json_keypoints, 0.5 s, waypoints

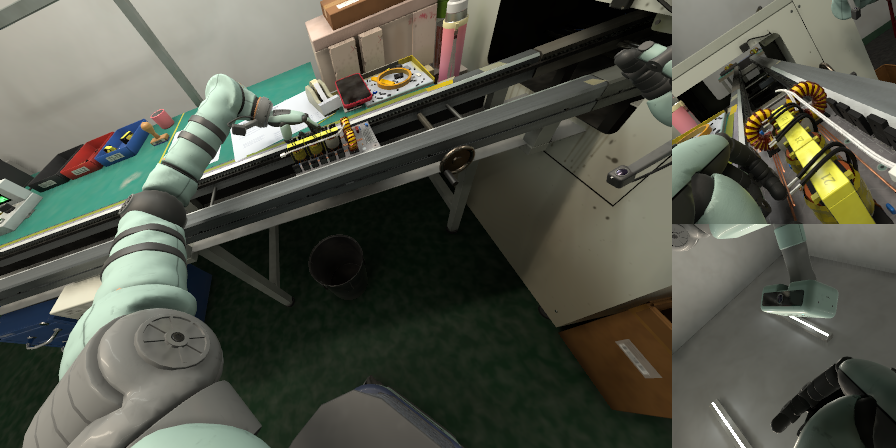R 606 -7 959, 12 88 47, -84 -17 52, 9, tips 13 24 104, 13 55 105, 6 36 62. L 594 452 782, -4 -31 -95, -72 66 -18, 11, tips 15 -22 90, 15 -56 92, 5 -36 63. Camera 290 55 1101, 35 50 -79, 55 -79 -27
{"right": {"points": [592.3, -111.7, 902.6, 618.2, -4.2, 951.3, 594.1, -9.1, 966.3], "thumb": [12.6, 24.4, 104.2], "index": [13.0, 55.1, 105.3], "middle": [5.7, 36.4, 61.7]}, "left": {"points": [599.5, 489.0, 896.1, 583.0, 462.1, 779.3, 605.7, 441.3, 785.0], "thumb": [14.9, -22.3, 90.1], "index": [14.8, -56.2, 91.8], "middle": [5.3, -36.3, 62.5]}}

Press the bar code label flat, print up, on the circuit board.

{"right": {"points": [592.4, -111.5, 902.5, 618.4, -3.9, 951.1, 593.9, -8.9, 966.4], "thumb": [12.7, 25.0, 104.2], "index": [12.6, 55.6, 104.5], "middle": [5.6, 36.4, 61.9]}, "left": {"points": [597.3, 486.7, 899.6, 580.5, 460.0, 782.7, 603.9, 438.6, 788.6], "thumb": [15.5, -21.2, 91.1], "index": [14.8, -56.1, 91.7], "middle": [5.2, -36.2, 62.5]}}
